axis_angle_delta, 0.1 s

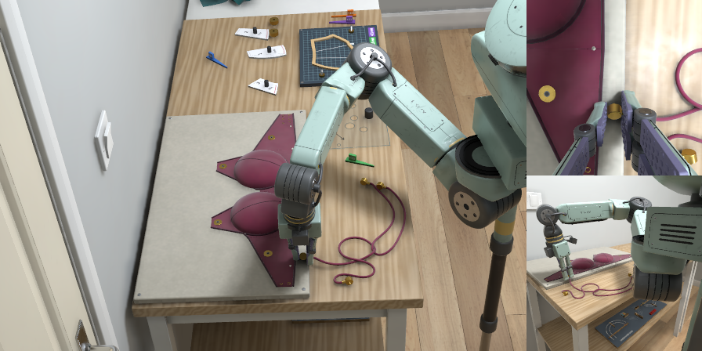R 607 -19 39, -4 -21 -98, -98 18 0, 15. Base. Camera 798 1261 1366, -7 -76 -65, -98 16 -8

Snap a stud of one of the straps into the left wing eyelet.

position: 0.0 -0.2 -0.3; rotation: -0.96 0.08 0.27 0.4; gripper: 1.3
base: 0.0 0.0 0.0
